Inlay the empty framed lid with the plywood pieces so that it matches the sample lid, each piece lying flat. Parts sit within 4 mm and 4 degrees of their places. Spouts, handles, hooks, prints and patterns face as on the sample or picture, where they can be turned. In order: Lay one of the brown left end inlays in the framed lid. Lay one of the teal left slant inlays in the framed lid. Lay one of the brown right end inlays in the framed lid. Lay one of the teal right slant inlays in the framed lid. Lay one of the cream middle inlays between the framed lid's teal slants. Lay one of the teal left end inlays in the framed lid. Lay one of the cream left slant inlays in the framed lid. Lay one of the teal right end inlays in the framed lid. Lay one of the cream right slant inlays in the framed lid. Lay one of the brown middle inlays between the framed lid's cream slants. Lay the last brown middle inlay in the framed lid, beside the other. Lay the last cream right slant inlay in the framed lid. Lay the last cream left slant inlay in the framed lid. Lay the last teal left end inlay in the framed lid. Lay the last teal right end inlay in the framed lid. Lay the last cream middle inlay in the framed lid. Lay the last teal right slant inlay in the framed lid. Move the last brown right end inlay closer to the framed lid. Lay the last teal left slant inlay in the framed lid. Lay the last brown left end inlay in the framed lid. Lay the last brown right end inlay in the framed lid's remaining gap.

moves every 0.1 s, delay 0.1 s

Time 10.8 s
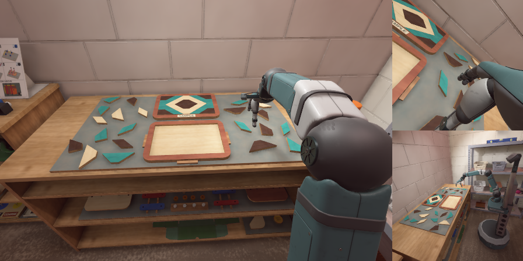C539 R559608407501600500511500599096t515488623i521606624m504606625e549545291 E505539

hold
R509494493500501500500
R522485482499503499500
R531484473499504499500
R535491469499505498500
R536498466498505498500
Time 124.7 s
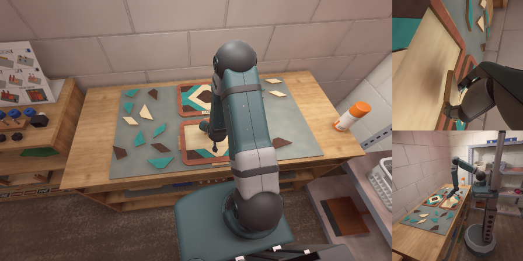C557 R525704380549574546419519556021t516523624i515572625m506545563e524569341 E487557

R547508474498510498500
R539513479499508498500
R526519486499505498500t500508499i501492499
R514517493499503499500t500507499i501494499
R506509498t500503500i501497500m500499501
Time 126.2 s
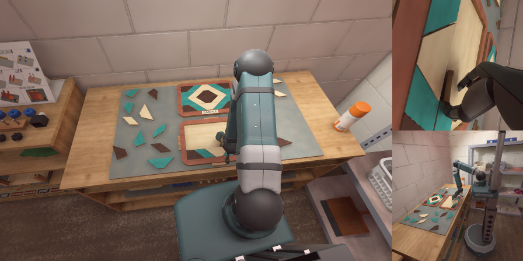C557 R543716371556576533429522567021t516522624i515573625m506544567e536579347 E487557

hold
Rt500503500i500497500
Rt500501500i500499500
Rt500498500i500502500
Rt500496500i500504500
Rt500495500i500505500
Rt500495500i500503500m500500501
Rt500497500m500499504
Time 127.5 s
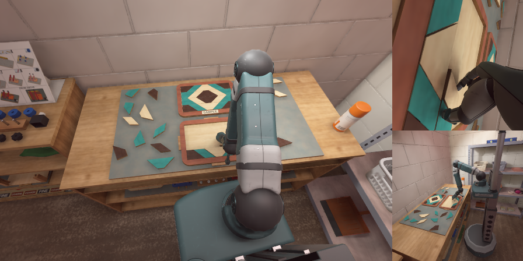C557 R544716370556576533430522567029t515516625i515578626m506543573e537579347 E487557

R504500495
R501500496
hold
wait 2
R499500501t500489500i501511500
R497497502500499500500i501513500
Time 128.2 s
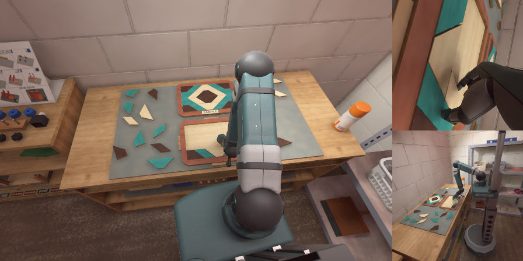C557 R545716368557574535429523567030t515516625i515578626m506543574e537581348 E487557

R498488502i501510500
R496479500500499500500i500503500
R483477499499497502500i500499500
R467480500498494503500
R456485500497492503500
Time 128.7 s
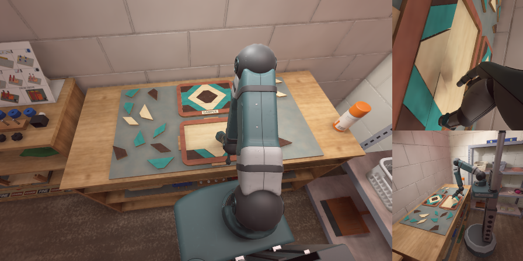C557 R540709369555575536427522565046t515505625i516590626m506543574e534573344 E487557

R450490500496491504500
R449494500496491504500
R448495501496491504500
R446496501495492504500
R446497500495492504500
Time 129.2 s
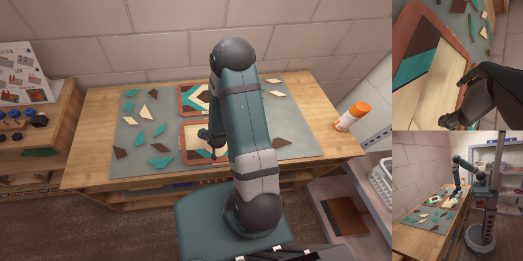C557 R515703369544581539416521551046t515505625i516589626m506543574e517564337 E487557

R446498499495492503500
R446499499495493503500
R446500500495494503500
R445501500495494502500
R446501499495495502500
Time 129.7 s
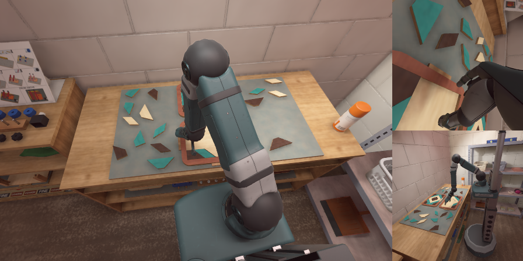C557 R486703370535586536409521537046t515505625i516589626m506543574e502563330 E487557

R446502499495496502500
R446503499495496502500
R446504499495496501500
R447507499495497501500
R449509500496498501500
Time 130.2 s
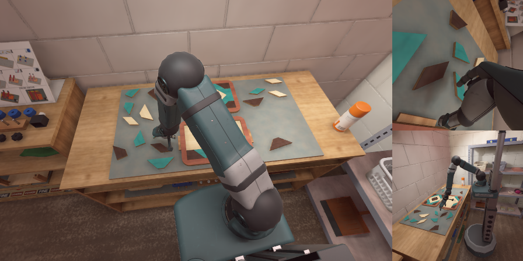C557 R458704370530590530406522527046t515505625i516589626m506543574e489567325 E487557

R461514499497498501500
R474516498498499501500
R487511498
R496504499
hold
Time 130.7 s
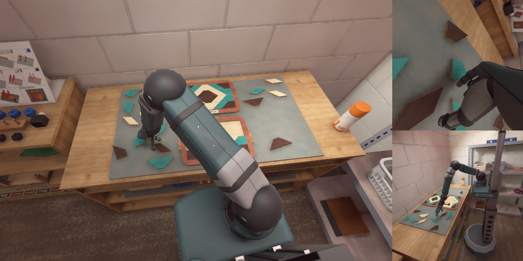C557 R440711370528592526406522524046t515505625i516589626m506543574e481576324 E487557

hold
R499501499497505501500
R499503498494511502500
R499504498493513503500
R499504499494513503500
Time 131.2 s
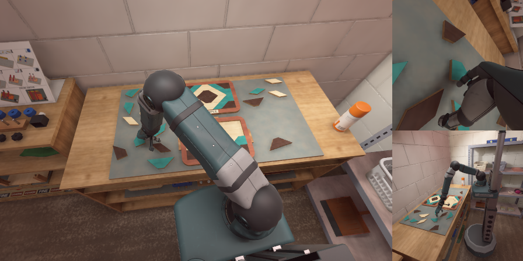C557 R439712369528594520407522530046t515505625i516589626m506543574e480577324 E487557

R499504499494512503500
R499505499494512502500
R499508499496508501500
R499510499498504501500
R496507496
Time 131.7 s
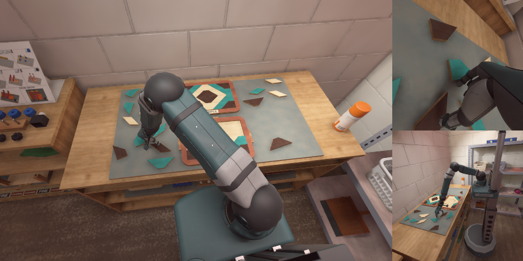C557 R438715368527596504414522547046t515505625i516589626m506543574e480580326 E487557

R492502492499500501500
R488500490499500501500
R486500489498500501500
R485500490
R484500491498500501500
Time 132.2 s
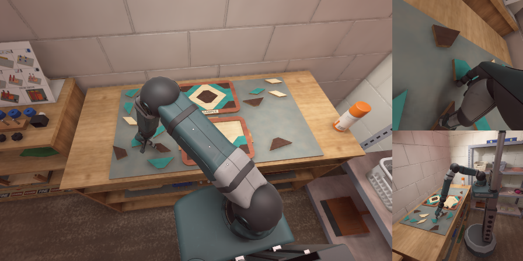C557 R434717364525597501415522548046t515505625i516589626m506543574e477582324 E487557

R483500492
R483500494499500501500i499499500
R482500495499501501500
R482500497499501501500
R482500498499500500500
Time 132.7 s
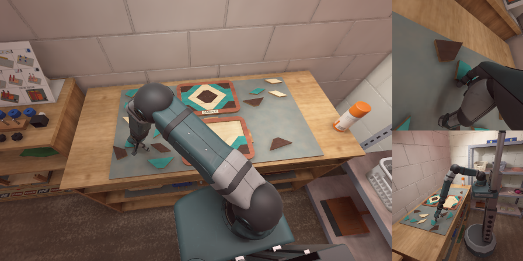C557 R424717360524597498415522548045t515505625i515588626m506543574e473584321 E487557

R482500500499500500500
R482500501i501501500
R482500503499500501500i501502499
R482500504
R484498504
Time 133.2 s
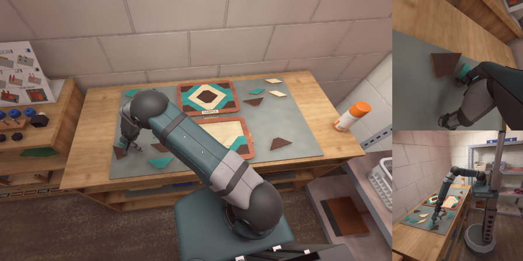C557 R415717361523597496415522548045t515505625i515587626m506543574e470588320 E487557

R490489503
R496480503500501501500
R492479510501506505500
R484484519501511510500i500500501
R480493523501513512500
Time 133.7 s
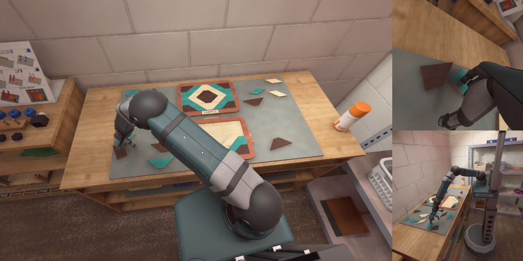C557 R409710364520598496416519551046t515505625i515589625m506543574e470586319 E487557

R480501523501512512500
R484509520501510510500i500499500
R489515515501507508500
R494512508501504505500
hold
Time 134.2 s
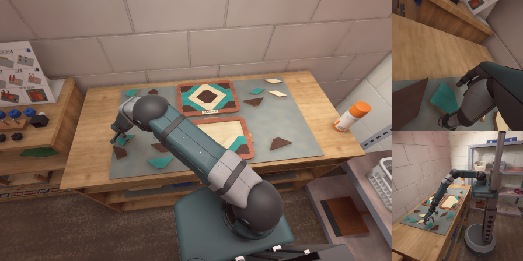C557 R399712374500600495426503567046t515505625i515588626m506543574e470595322 E487557

hold
hold
R496506496502496498500
R491513492503492497500
R493515493502494498500
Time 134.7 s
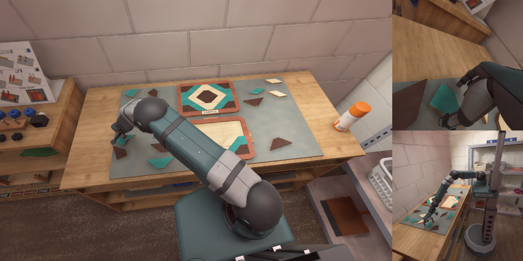C557 R397714374499600497425502566046t515505625i515588626m506543574e469597322 E487557

R498513497
R501508499
hold
hold
hold
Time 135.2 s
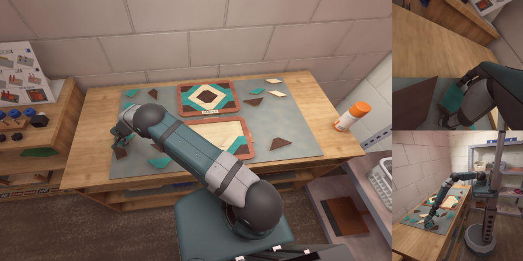C557 R396719373501600499422502562046t515505625i515588625m506543574e467602321 E487557

R500501500t500505500i500494500
Rt500501500i500499500
Rt500505500i500494500m500500499
Rt500508500i501490500m500500497
Rt500510500i501488500
Rt500509499i501488499m500500497
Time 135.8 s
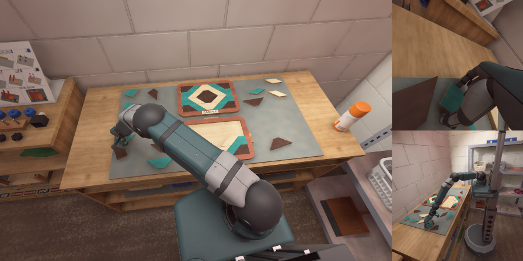C557 R396719373501600499422501562039t515510625i515585625m506543573e467602321 E487557

Rt500508499i500488499m500500497
Rt500508499m500500497
R501499499t501509499i501488499m500500497
R501491500t501510499m500500497
R501480500i501488499m500500497
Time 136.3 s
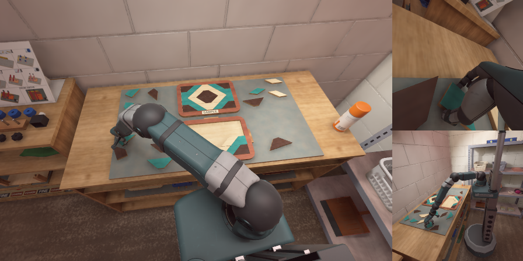C557 R396719372501600499422502562032t515514624i515580625m506543568e468602321 E487557

R506470500500501500500t500510499i501489499m500500497
R513466499499502500500
R529472499498505499500t500509499i501491499m500501498
R544483498497508499500t500508499
R551490497496509500500i500492499
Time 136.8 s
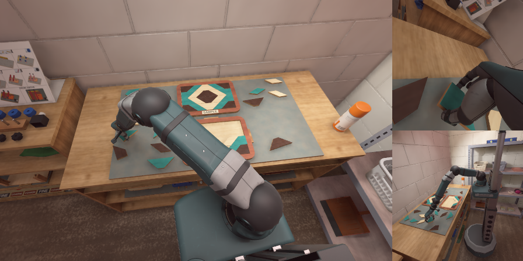C557 R408704372501600496426503567033t515514624i515579625m506544564e474582321 E487557

R552494497496510499500m500501499
R553496497496510499500t500508499
R553497498496511499500
R553498498496511500500t501507500i501493500
R553500497496512500500m500500501
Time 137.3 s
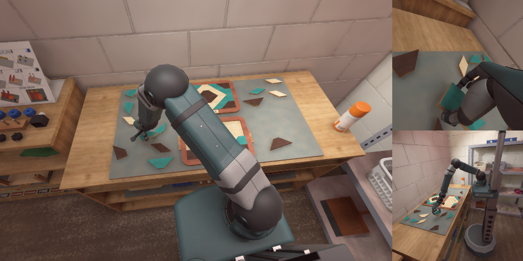C557 R436701369499599489441508580033t515514624i515579625m506545563e485570323 E487557

R554501497496512500500
R554501498496512500500
R553502498496513500500
R554503498496513500500
R553504498497514500500
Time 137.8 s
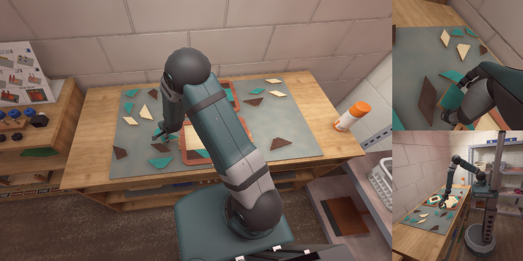C557 R464702367495598483462514591033t516514625i515580626m506545564e496563327 E487557

R554506497497514500500
R553508497497515500500
R549511498497514500500
R535516499498510500500t500507499
R520520500499506500500
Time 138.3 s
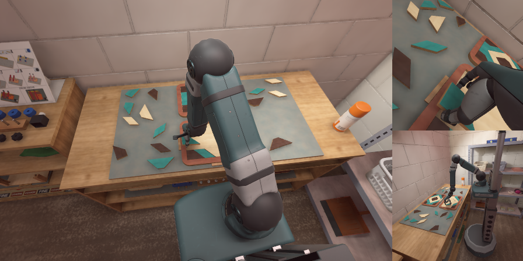C557 R487707365490597480484518597033t516514625i515580626m506545564e506563332 E487557

R509513501
hold
R502500500
hold
R500501500
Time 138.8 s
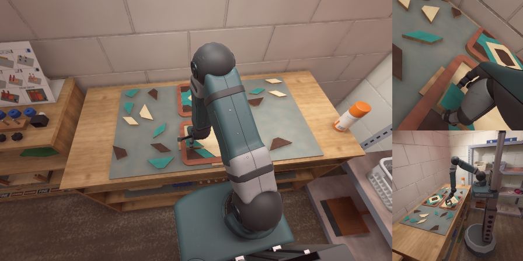C557 R491711365489597480488519597033t515514624i515580626m506545564e508568336 E487557

R500506501499499499500
R500511501499498499500
R500511501500498499500
R500508500
R500504500
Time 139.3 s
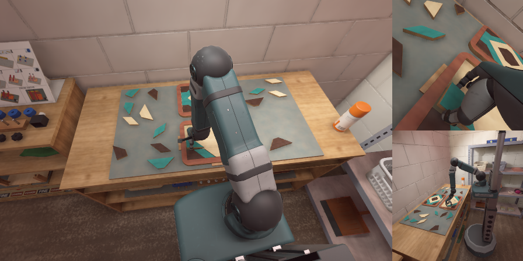C557 R491716365491597479486519597033t515514624i515580626m506545564e507572338 E487557

hold
hold
Rt499505500i500495500
Rt500502500i500498500
Rt500499500i500501500
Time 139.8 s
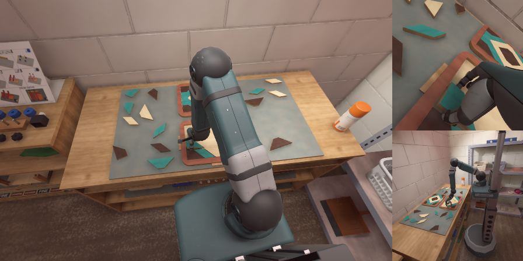C557 R491716365491597479486519597034t515513624i515580626m506545564e507572339 E487557

Rt500497500i500503500
Rt500495500i500505500
Rt500494500i500505500m500499505
Rt500496500m500498507
Rt500499500i500503500m500498508
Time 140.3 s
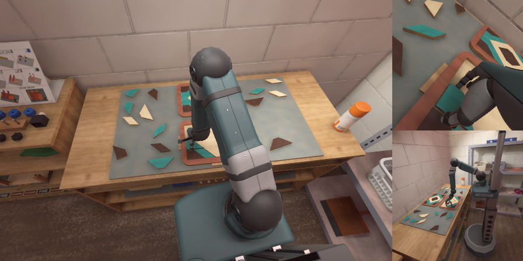C557 R491716365491597479486519597042t515508624i515585626m506544568e507572339 E487557

R500500499m500500506
R500500497i500503499m500500504
R500500495
R500500494
R500500495i500499500
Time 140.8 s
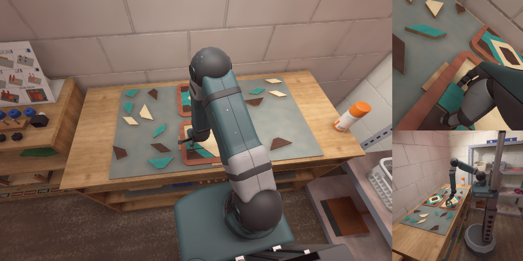C557 R491716364491597479486519597042t515508624i515588625m506543574e507572338 E487557

R500499497
hold
hold
Ri500498501
Rt500503500i500496501
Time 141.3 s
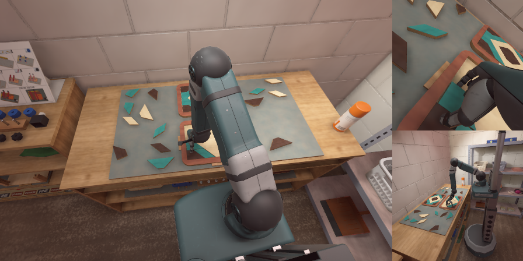C557 R491716363490597479486519597042t515508624i515587625m506543574e507571338 E487557

R500500501500501500500i500495500
R500498503t501507500i501491500m500500497
R500489502t501509499i501489499
R497479502m500500497
R486476506500499501500t500497500i500502500m500500502
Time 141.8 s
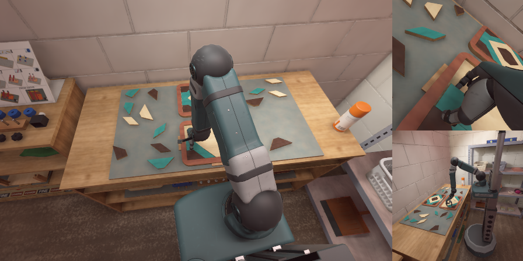C557 R491712364490597479486519597031t516516624i515579625m506543571e508570337 E487557

R473477512500499502500i499506500m500500503
R463481518499500503500
R458485521499500504500i500502500
R456488522499500504500
R455489522499501504500
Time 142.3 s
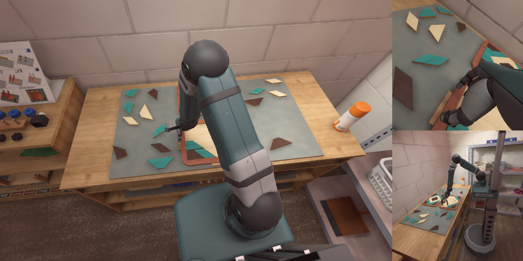C557 R474702372485596478485520597037t515511624i515583625m506543574e503563331 E487557

R455491521499502504500
R455492521500502504500
R455493522500502504500
R455494522499502504500
R455494521499503504500
